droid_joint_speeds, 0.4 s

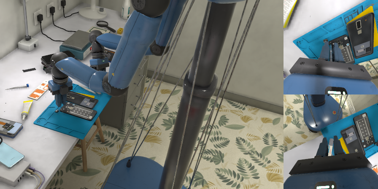R joints 1 -1 89 20 -108 14, 349 -146 69, -34 33 -88, 25 93 26, 22. L joints -22 9 77 0 -87 166, 462 64 48, 0 0 -100, -58 -81 0, 17. Torso joints 764. Base. Camera -130 1092 989, 17 -79 -59, -94 -30 13

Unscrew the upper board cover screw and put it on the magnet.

[0.00, 0.00, 0.00, 0.00, 0.00, 0.00, 0.77, 0.01, 0.01, -0.01, 0.01, -0.01, -1.92, 0.87, 0.000, 0.000, 0.000, 0.000]
